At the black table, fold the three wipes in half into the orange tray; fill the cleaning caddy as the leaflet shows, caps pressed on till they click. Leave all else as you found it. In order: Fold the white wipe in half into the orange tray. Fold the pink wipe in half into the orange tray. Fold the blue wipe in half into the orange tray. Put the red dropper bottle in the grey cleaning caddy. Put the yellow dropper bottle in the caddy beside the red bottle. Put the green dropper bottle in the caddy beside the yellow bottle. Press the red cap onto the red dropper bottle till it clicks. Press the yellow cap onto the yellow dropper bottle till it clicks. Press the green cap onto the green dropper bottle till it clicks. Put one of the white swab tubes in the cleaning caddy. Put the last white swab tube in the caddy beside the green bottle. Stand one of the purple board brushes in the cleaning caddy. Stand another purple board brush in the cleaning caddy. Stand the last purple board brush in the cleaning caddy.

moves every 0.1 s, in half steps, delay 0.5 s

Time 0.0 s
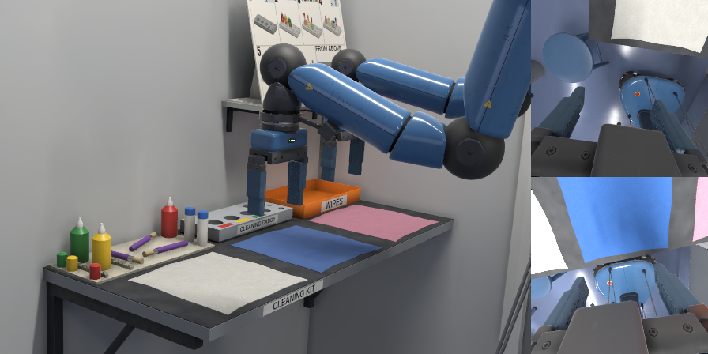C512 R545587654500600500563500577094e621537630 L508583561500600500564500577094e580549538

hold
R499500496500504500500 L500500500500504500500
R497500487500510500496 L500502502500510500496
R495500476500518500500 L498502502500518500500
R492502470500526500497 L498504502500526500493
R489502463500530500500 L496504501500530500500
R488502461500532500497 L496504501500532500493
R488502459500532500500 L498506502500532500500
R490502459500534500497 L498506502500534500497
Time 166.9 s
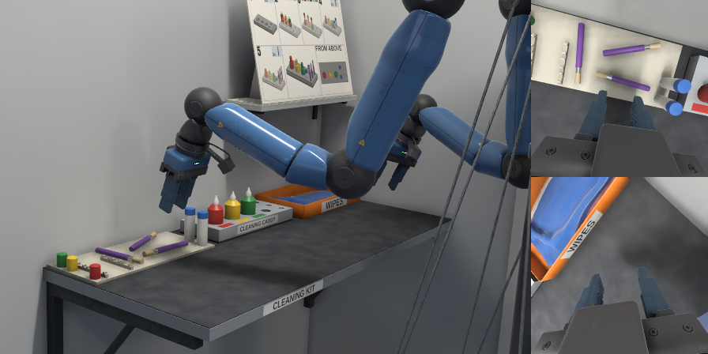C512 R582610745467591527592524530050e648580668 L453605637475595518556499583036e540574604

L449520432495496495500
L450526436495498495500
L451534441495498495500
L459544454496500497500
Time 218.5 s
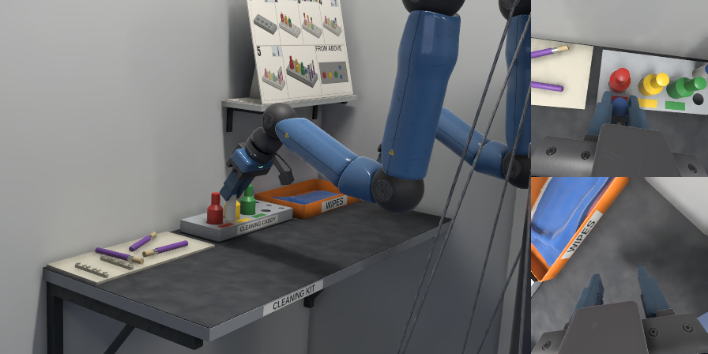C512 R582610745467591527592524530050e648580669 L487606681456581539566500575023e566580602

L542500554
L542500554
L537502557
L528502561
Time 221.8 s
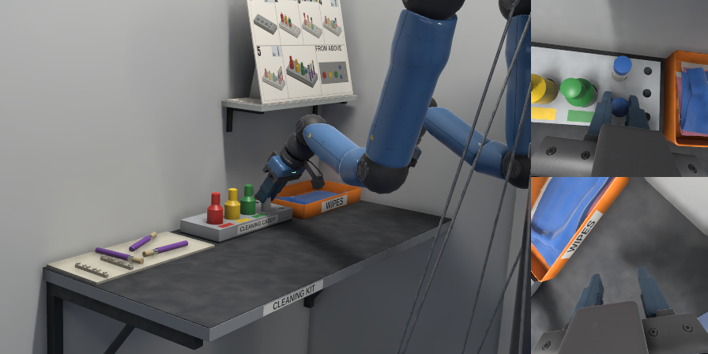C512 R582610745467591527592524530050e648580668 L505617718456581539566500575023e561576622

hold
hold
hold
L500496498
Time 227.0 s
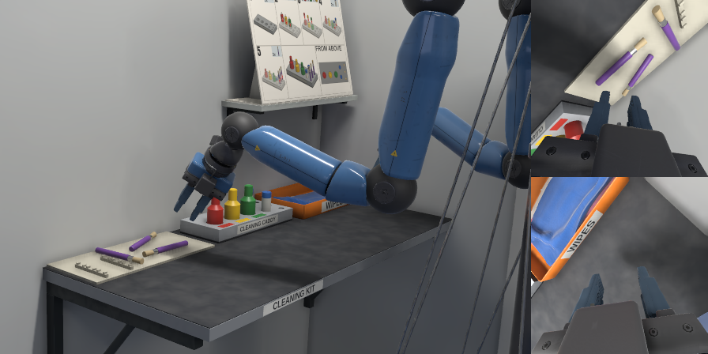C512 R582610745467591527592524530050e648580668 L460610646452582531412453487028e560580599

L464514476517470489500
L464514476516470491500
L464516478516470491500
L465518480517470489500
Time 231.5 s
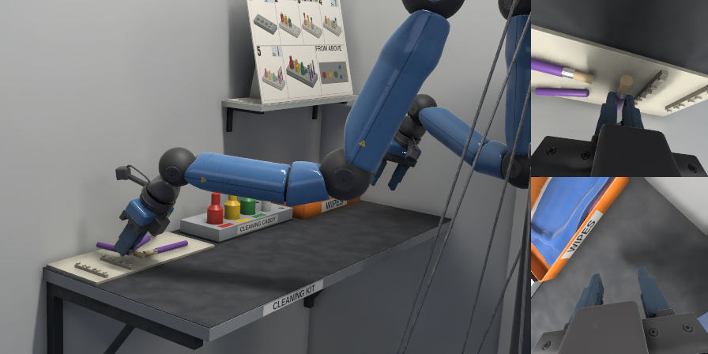C512 R582610745467591527592524530050e648580669 L433623630450582529447497415012e541575600

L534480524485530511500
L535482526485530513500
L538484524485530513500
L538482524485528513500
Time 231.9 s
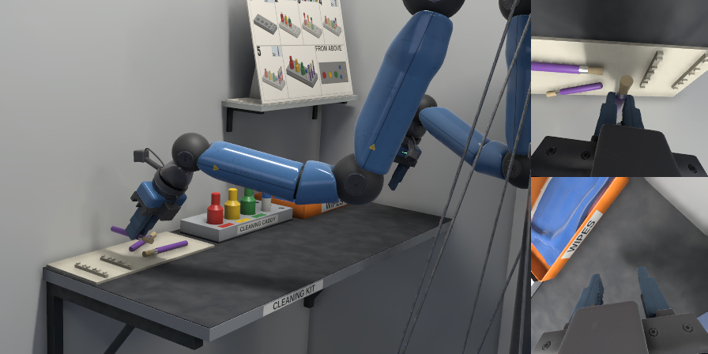C512 R582610745467591527592524530050e648580668 L439616632449580530431483429013e547577599

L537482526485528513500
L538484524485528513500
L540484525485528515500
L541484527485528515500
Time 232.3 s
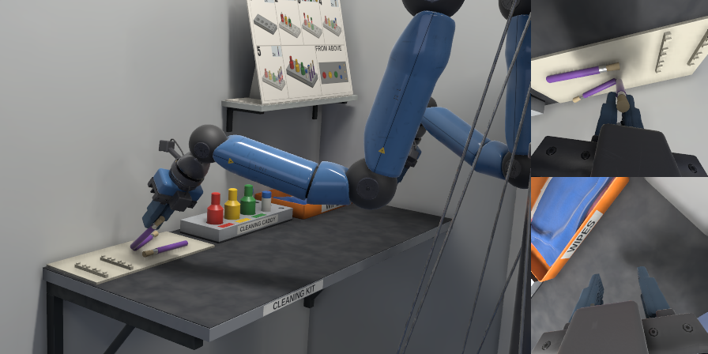C512 R582610745467591527592524530050e648580669 L447612638449579533420469450012e554579599

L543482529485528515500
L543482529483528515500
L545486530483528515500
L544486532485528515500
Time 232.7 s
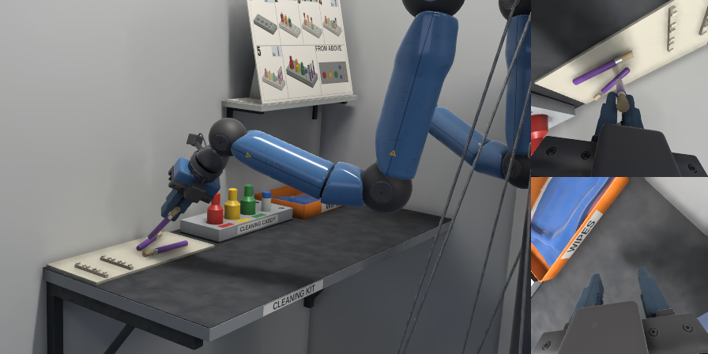C512 R582610745467591527592524530050e648580669 L456608643447578534415454472012e561580598

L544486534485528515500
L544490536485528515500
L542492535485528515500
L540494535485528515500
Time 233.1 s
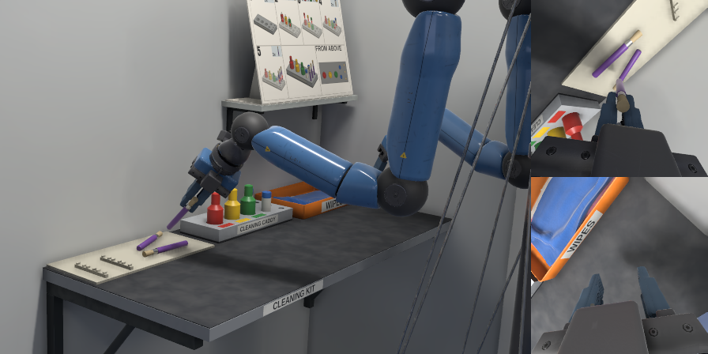C512 R582610745467591527592524530050e648580669 L466605650446576536418443498012e568580596

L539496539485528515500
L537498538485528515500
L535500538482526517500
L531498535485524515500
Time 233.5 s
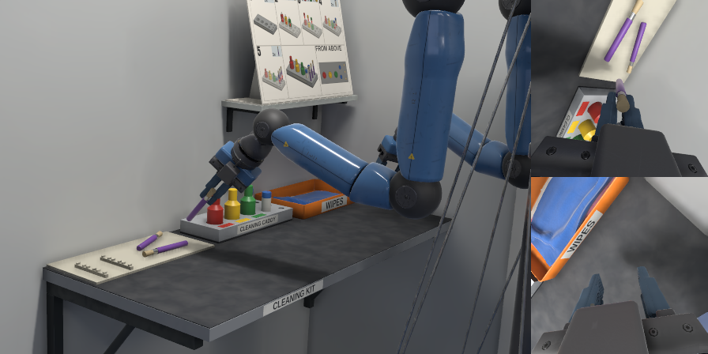C512 R582610745467591527592524530050e648580669 L476602657444574538428434522012e573581594

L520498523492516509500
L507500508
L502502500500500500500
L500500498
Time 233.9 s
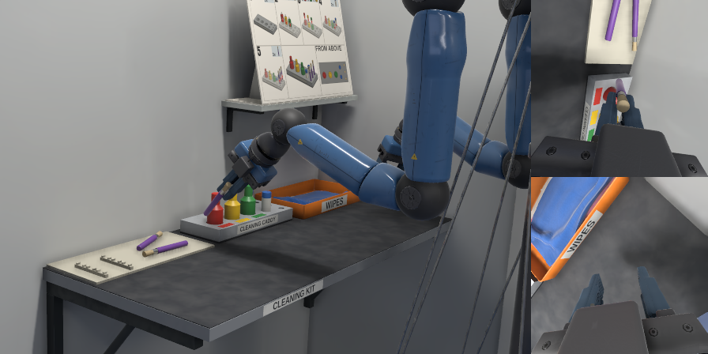C512 R582610745467591527592524530050e648580669 L484602666444572540444431545012e575580592

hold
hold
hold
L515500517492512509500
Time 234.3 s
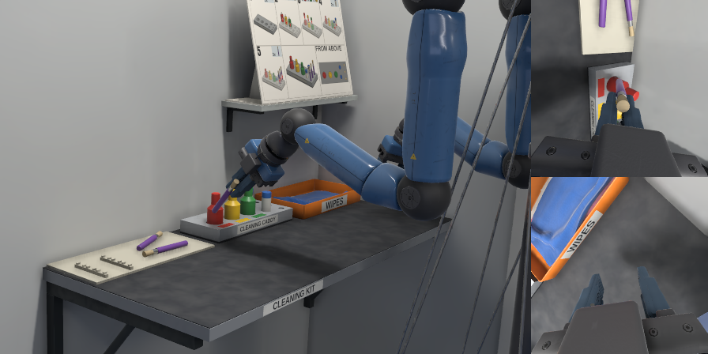C512 R582610745467591527592524530050e648580669 L486602669444571542450430551012e576580591

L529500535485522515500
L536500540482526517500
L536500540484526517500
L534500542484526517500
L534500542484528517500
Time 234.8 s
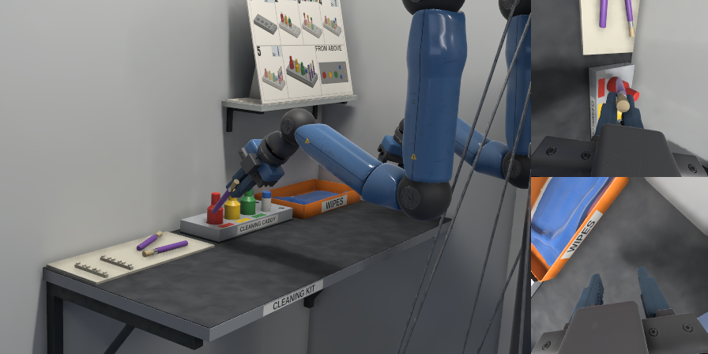C512 R582610745467591527592524530050e648580668 L488602670443571542454430555012e576580591

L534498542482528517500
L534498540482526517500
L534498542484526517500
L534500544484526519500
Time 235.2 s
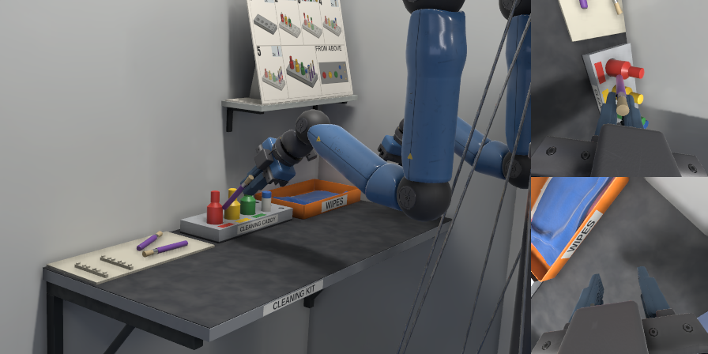C512 R582610745467591527592524530050e648580668 L496602679442569544475434571012e575580591

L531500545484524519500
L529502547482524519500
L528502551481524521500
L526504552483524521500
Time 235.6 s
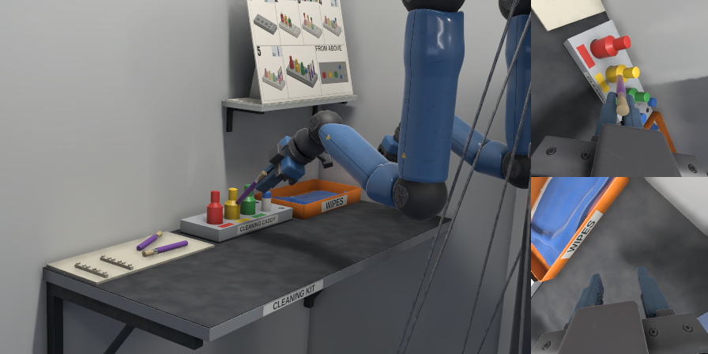C512 R582610745467591527592524530050e648580669 L503601689442567547500443582012e574580592

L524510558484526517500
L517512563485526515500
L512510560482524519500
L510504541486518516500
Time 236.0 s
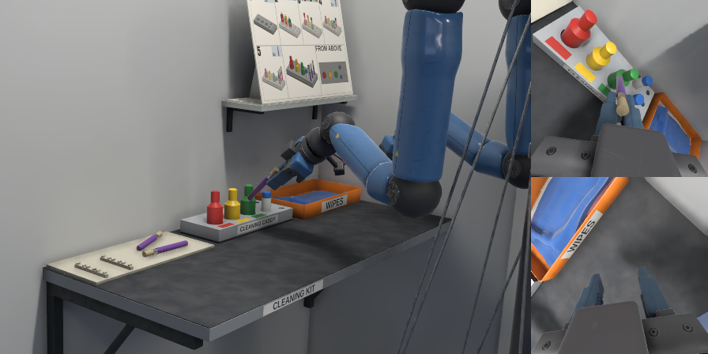C512 R582610745467591527592524530050e648580669 L510601699439564548523457587012e571580597

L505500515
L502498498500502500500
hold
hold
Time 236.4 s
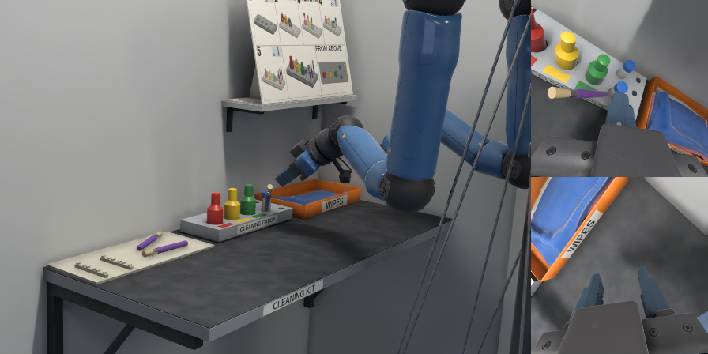C512 R582611745467591527592524530050e648580668 L514604712440562550545474586000e570580605

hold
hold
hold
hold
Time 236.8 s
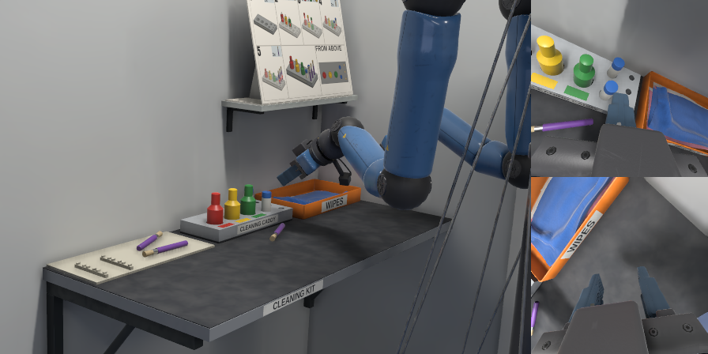C512 R582610745467591527592524530050e648580669 L515603714440561551548477584000e569580607

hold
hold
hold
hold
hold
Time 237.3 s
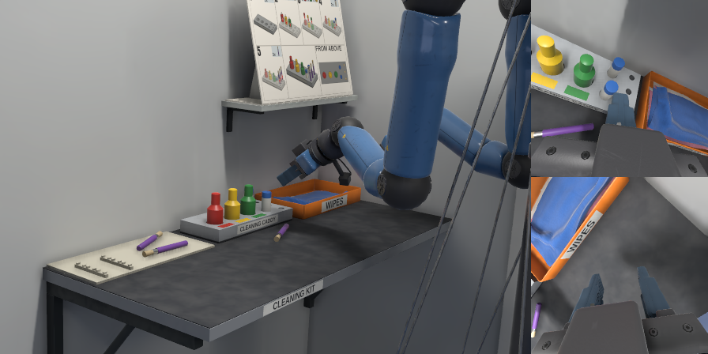C512 R582610745467591527592524530050e648580669 L515604714440561551548477584000e569580607

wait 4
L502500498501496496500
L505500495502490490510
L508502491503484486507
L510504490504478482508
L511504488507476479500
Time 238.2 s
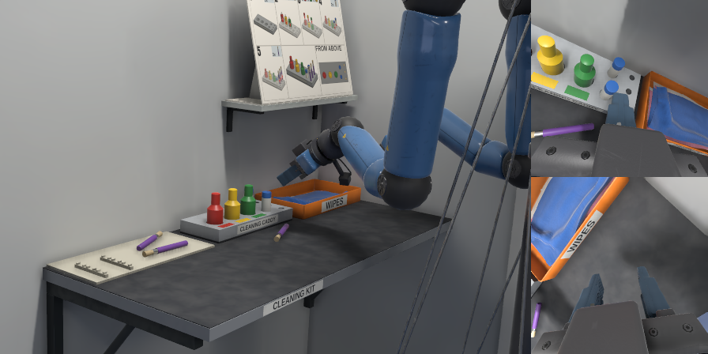C512 R582610745467591527592524530050e648580668 L515604714440561551548477584000e569580607

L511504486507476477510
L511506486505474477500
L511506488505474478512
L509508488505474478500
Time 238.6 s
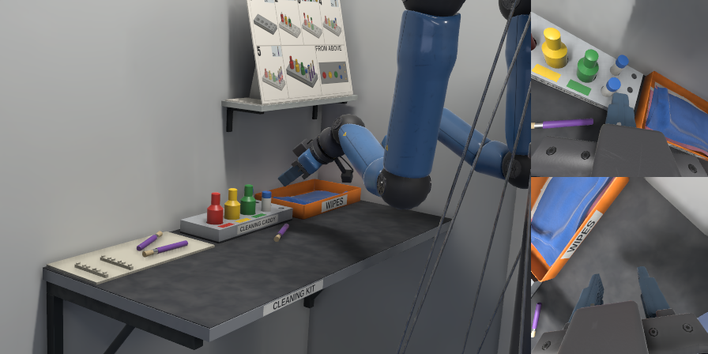C512 R582610745467591527592524530050e648580668 L516604712440565547538472588000e569579608

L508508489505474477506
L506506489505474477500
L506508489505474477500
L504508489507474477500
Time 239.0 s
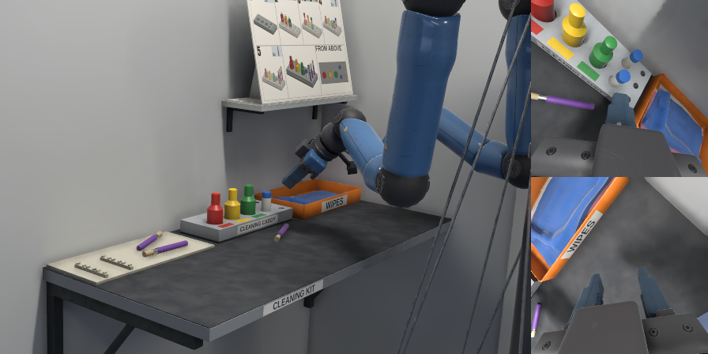C512 R582610745467591527592524530050e648580668 L519605709444573539514463592002e569579611

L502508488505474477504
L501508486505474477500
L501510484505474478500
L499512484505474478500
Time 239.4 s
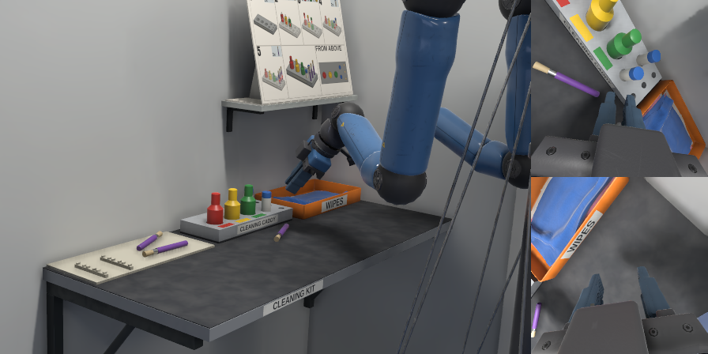C512 R582610745467591527592524530050e648580668 L520607707451581531489459590015e568578613

L497512483507474477504
L495512483507474477500
L495514483505476477500
L494516482505474477500
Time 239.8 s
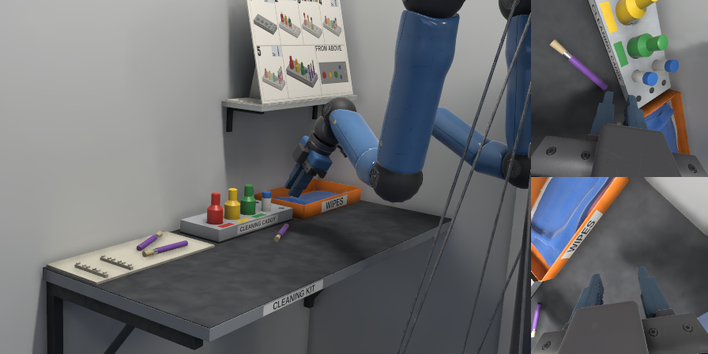C512 R582610745467591527592524530050e648580668 L521609704460588526463459584019e566578615

L494516482505474477504
L495514483505474478500
L495516485507474479500
L493518484507474477500
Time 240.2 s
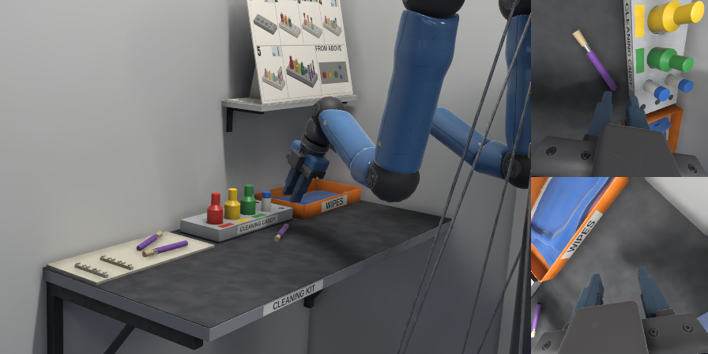C512 R582610745467591527592524530050e648580668 L520612700471593523441464572023e564578614

L493518486505474477500
L494522489505476478500
L493526492507476479500
L493528492507476479500
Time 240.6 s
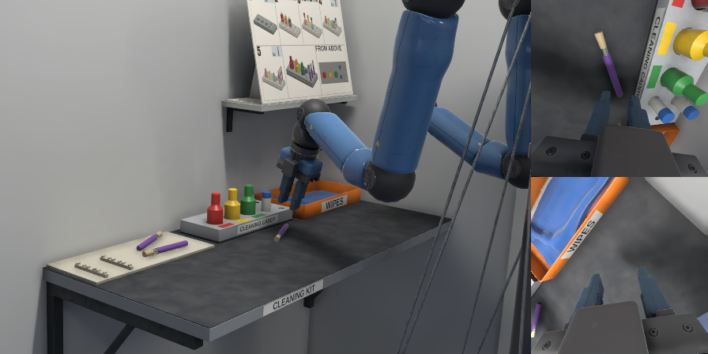C512 R582610745467591527592524530050e648580668 L519615696484596522422474557027e563578613

L493528492504478480500
L495524495503482484500
L496516497502486488500
L498508498
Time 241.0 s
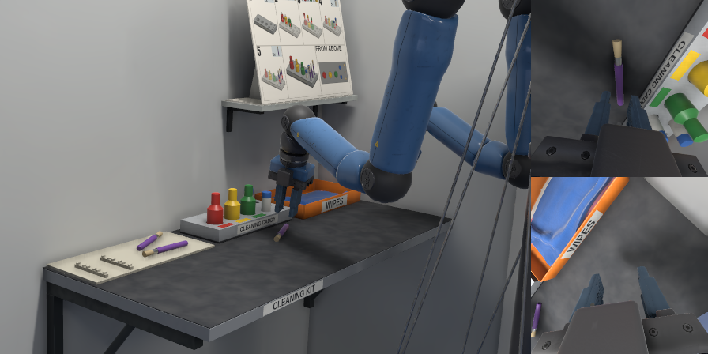C512 R582610745467591527592524530050e648580668 L518620694496597524409486539027e561578612

hold
hold
hold
L500502500
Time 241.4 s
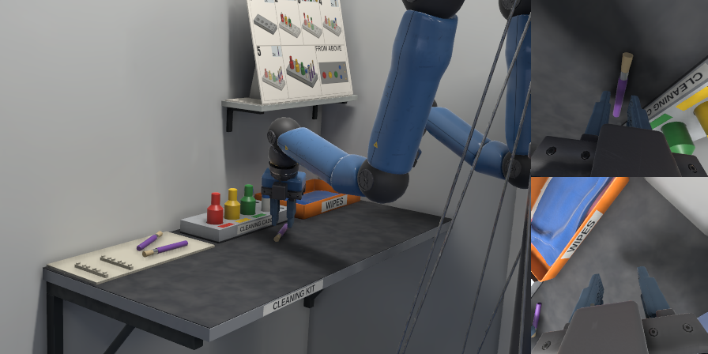C512 R582610745467591527592524530050e648580668 L516626692505596528403499524027e560578612

L500506500
L500508500
L500508500
L500508500
L500508500
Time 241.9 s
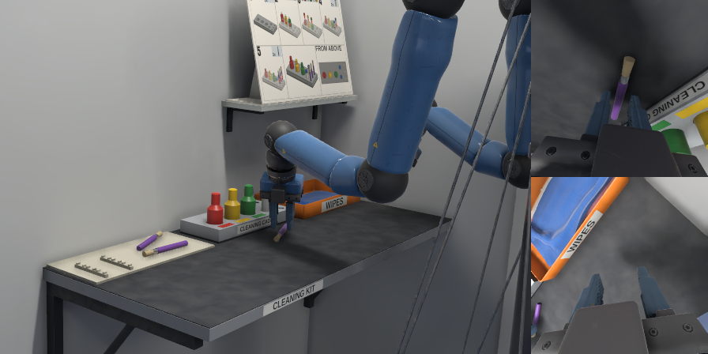C512 R582610745467591527592524530050e648580668 L516627692506596528403500522027e560578612

L500508500
L500508500
L500508500
L500508500
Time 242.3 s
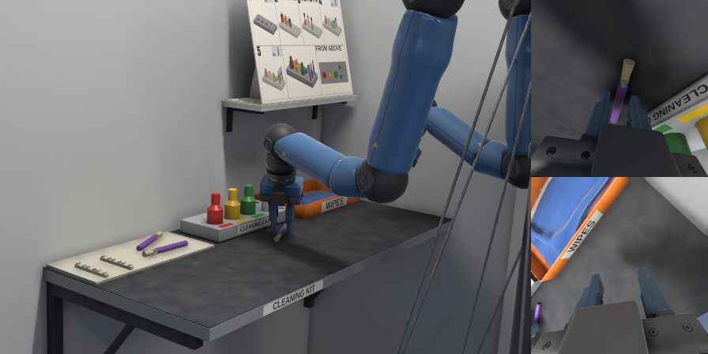C512 R582610745467591527592524530050e648580668 L516629692506596528403500522027e560578612

hold
L500500500
hold
hold
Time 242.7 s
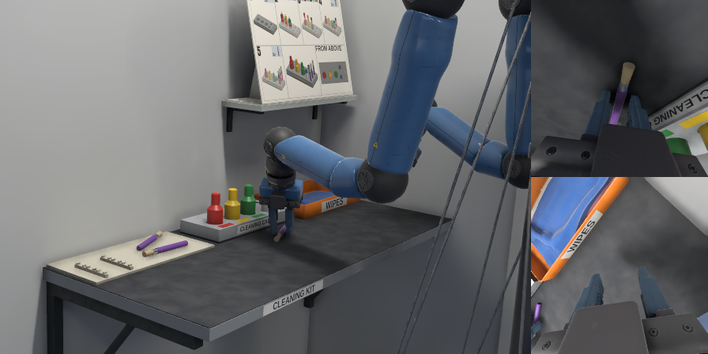C512 R582610745467591527592524530050e648580668 L516631692506596528403500522027e560578612

hold
hold
hold
L500500500500500500473
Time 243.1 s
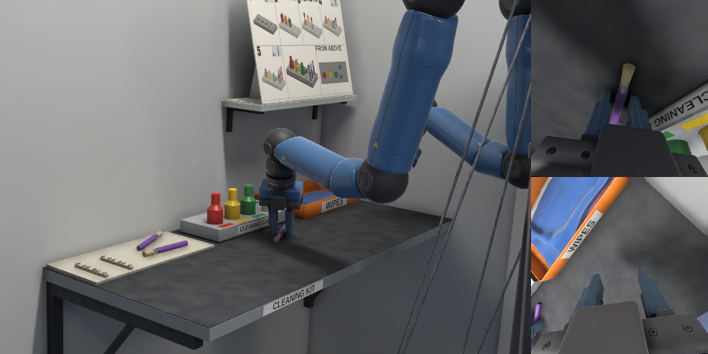C512 R582610745467591527592524530050e648580668 L516631692506596528403500522027e560578612

hold
hold
hold
hold
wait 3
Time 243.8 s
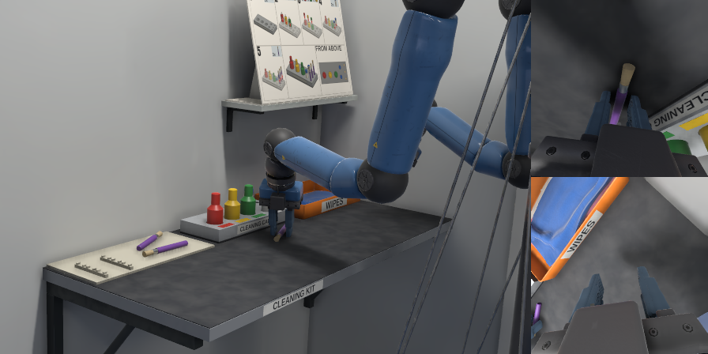C512 R582610745467591527592524530050e648580668 L516631692506596528403500522015e560578612

L500490500
L500480500
L500476500
L500478500
L500486500
hold
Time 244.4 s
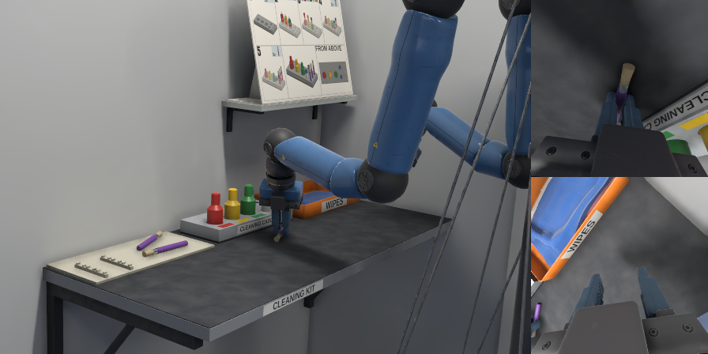C512 R582610745467591527592524530050e648580668 L516630692506596528403500522012e560578612

L500500500
hold
hold
hold
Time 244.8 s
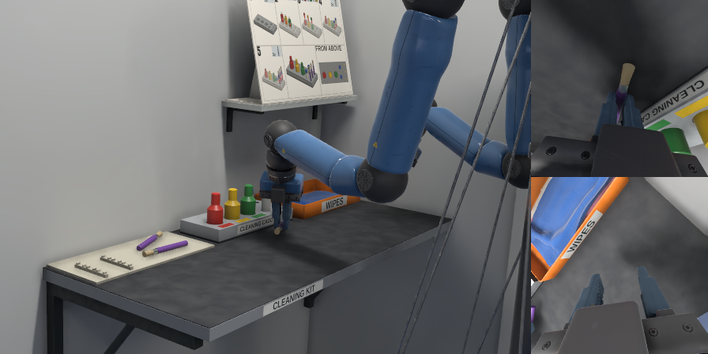C512 R582610745467591527592524530050e648580668 L516626692506596528403500522012e559578612

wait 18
L502494500499504504500
L504488503496508509500
L505482505493512515500
L507478506492516519500
L509476508491520523500
L509476508491522525500
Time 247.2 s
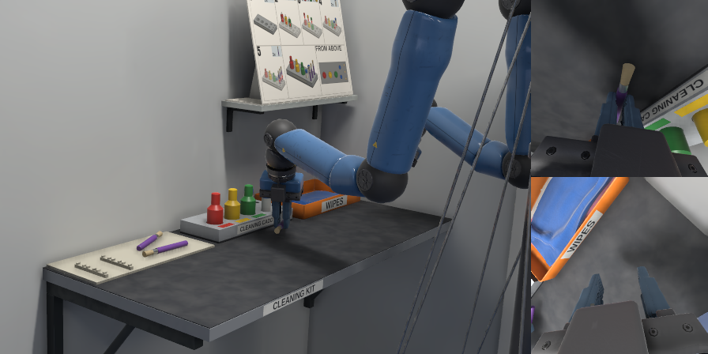C512 R582610745467591527592524530050e648580668 L516626692506596528403500523012e560578612

L509478508489520524500
L509480508489520522500
L508482510491522523500
L508484512491522525500
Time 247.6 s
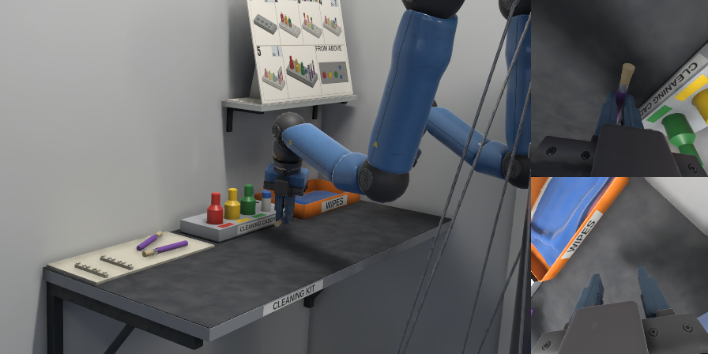C512 R582610745467591527592524530050e648580669 L517622693497597523406489533012e561578613

L508484512489520524500
L508482512489520524500
L510484510491520525500
L510484512491520523500
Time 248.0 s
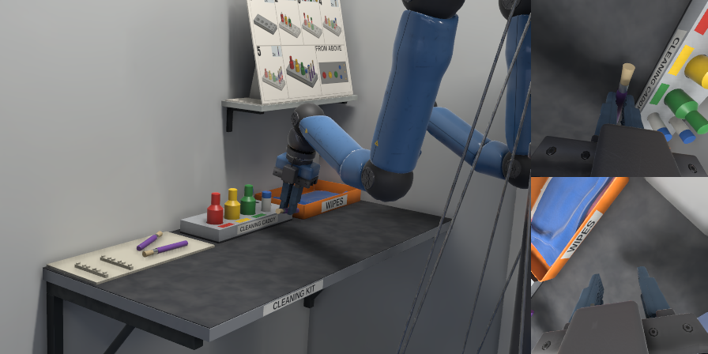C512 R582610745467591527592524530050e648580669 L519617695482597517417476549012e563578615

L508484512491522523500
L508486512491522525500
L510488512489520524500
L509488514489520524500
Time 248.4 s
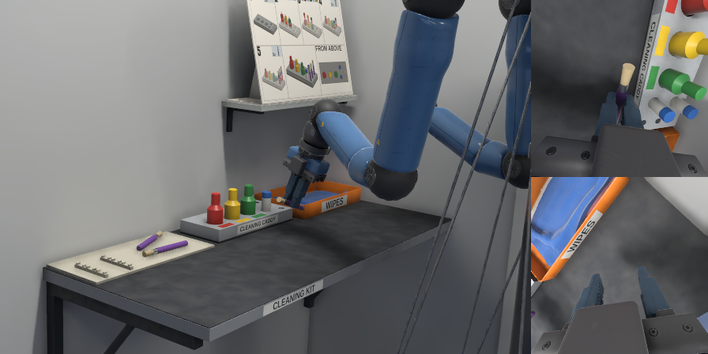C512 R582610745467591527592524530050e648580669 L521613698466593513432466564012e566578616

L509488514491522525500
L508490512491522525500
L506490511489520522500
L505492513489520522500
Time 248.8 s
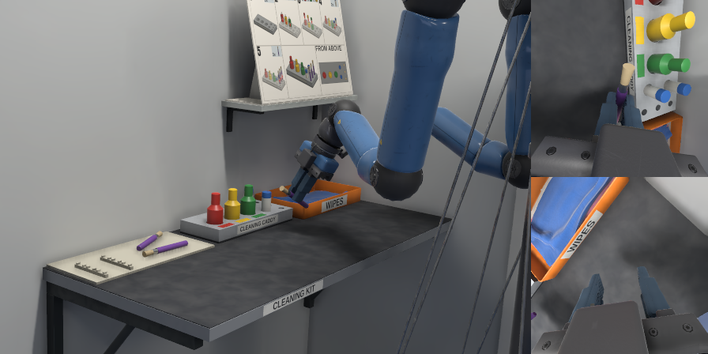C512 R582610745467591527592524530050e648580669 L523610701452586514450460577012e568578617

L505494513491520525500
L505496513491522525500
L503496515491522525500
L501496515491520525500
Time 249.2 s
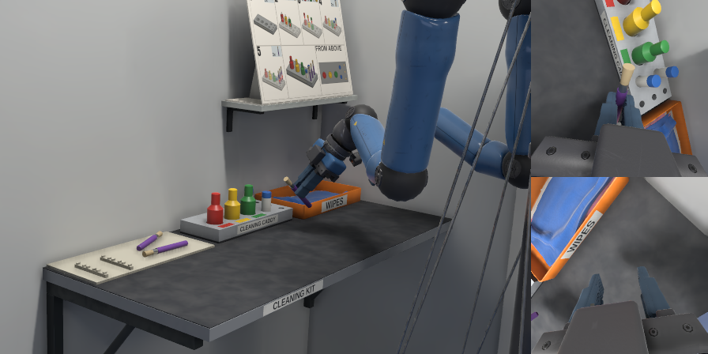C512 R582610745467591527592524530050e648580669 L525608704438577516472459587012e570578616

L501496516491520523500
L498496518489522522500
L496496520489522524500
L496496520491520525500
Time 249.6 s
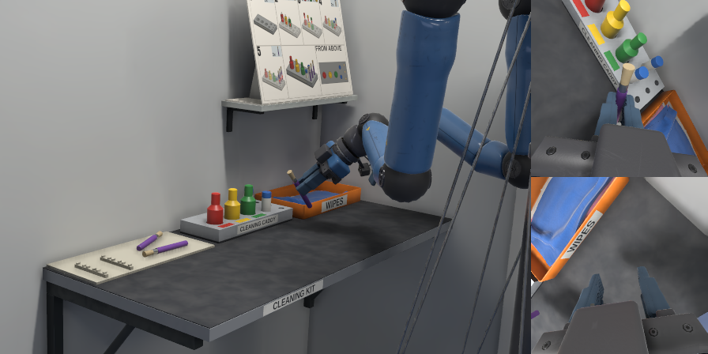C512 R582610745467591527592524530050e648580669 L526606707428566521493463593012e572578615

L493496521491520523500
L492496521491522525500
L492496521491522525500
L491496523491520523500
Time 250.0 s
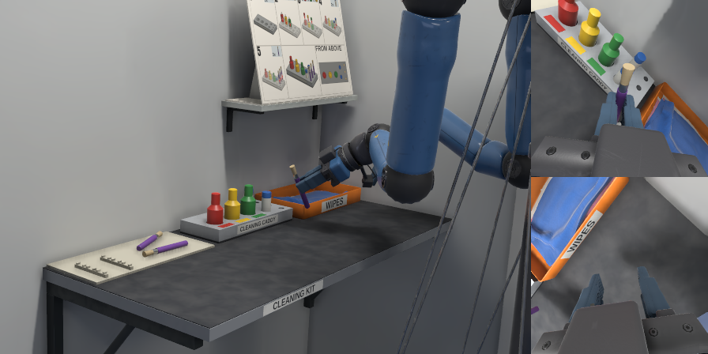C512 R582610745467591527592524530050e648580668 L526606711421554529515472595012e572578614

L492496521491520523500
L492498519492518521500
L495498515492514517500
L496498511496510511500
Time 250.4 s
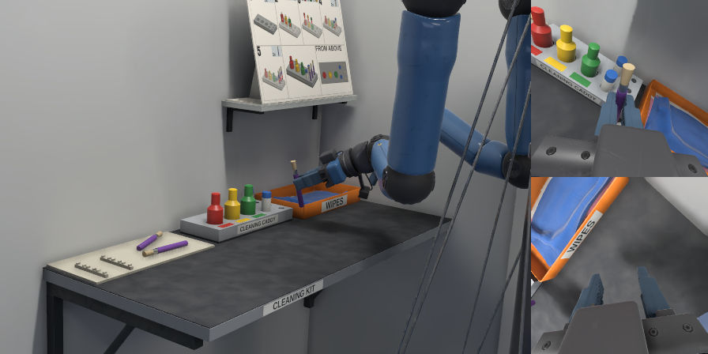C512 R582610745467591527592524530050e648580668 L524605715417541538535483592012e572579613

L497500505497506505500
hold
hold
hold
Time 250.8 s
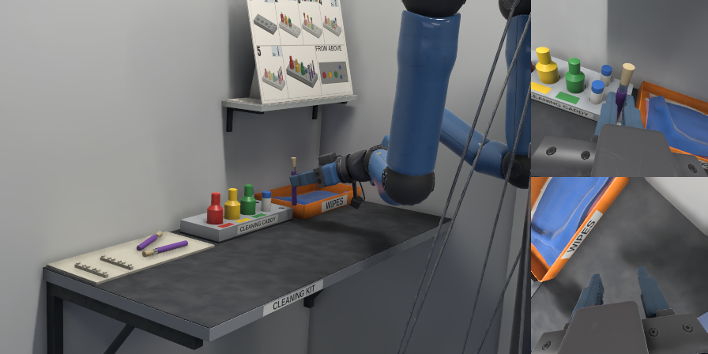C512 R582610745467591527592524530050e648580668 L522605720418531548549496587012e572579613

L493498505
L483498513
L473500521
L466502526
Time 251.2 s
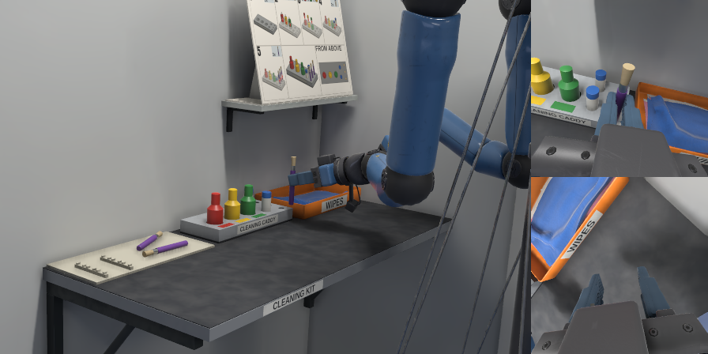C512 R582610745467591527592524530050e648580668 L522605721418529550552500585012e572579612

L461502529
L459502530
L459502530
L459504530
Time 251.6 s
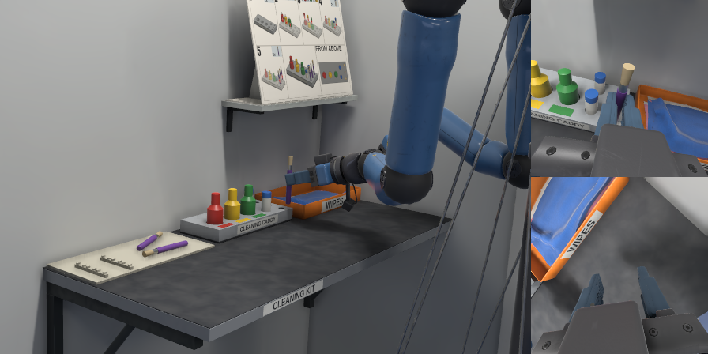C512 R582610745467591527592524530050e648580668 L518604724418529550552500585012e571578615

L461504529
L464504525
L473504521
L481504514
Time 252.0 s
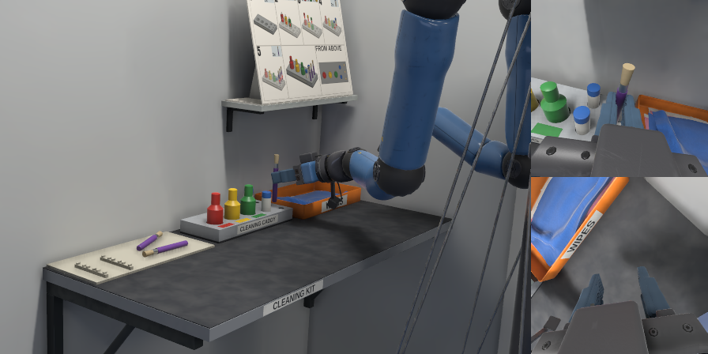C512 R582610745467591527592524530050e648580668 L509605731418529550552500585012e568576623

L491500506
L498500502
hold
L500498500
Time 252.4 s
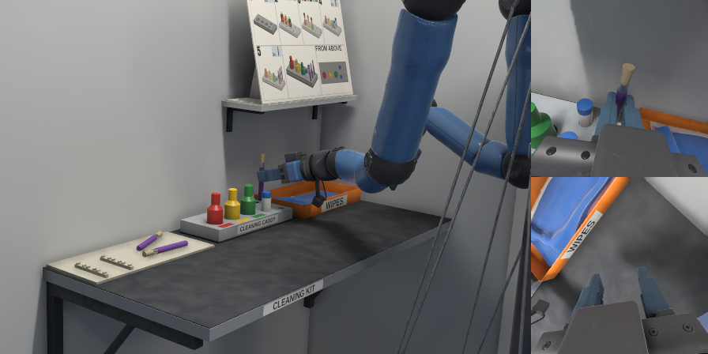C512 R582610745467591527592524530050e648580668 L501606736418529550552500585012e565573631

hold
L500504500
L500508500
L502510502
L502510500
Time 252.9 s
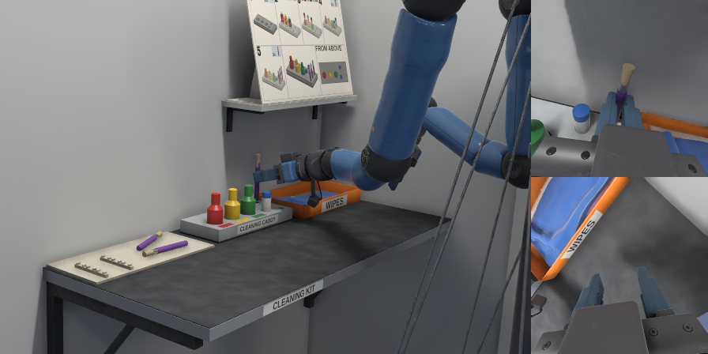C512 R582610745467591527592524530050e648580668 L500607737418529550552500585012e564572632

L500510500
L500510500
L500508500
L500510498
L500510498
